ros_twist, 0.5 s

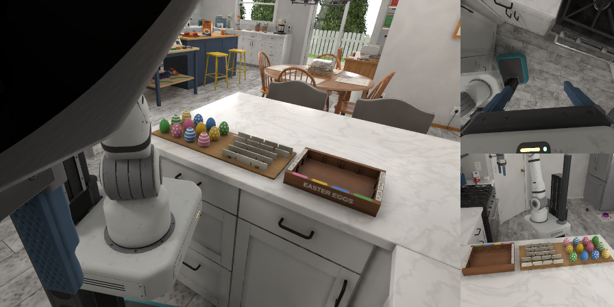R 215 -410 334, 0 0 -100, 0 -100 0, 110. Base. Camera 321 -434 475, -11 87 -48, 99 16 6

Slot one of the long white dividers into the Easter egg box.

twist: {linear: {x: 0.106, y: 0.128, z: -0.011}, angular: {x: 0.00, y: 0.00, z: -0.07}}
gripper: {position: 0.059}
cmd_vel: {linear: {x: 0.001, y: 0.000}, angular: {z: 0.000}}
